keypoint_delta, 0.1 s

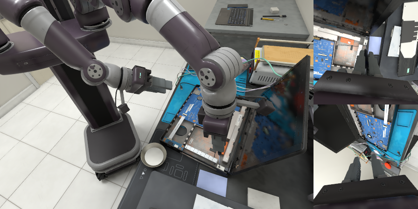R -8 355 407, 85 49 20, -53 73 43, 31. L 128 406 217, 14 98 -17, -46 -9 -88, 11. Camera 1291, -7 73 68, 99 10 0

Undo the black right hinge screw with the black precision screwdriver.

R500500500 L501508499504500510494498490
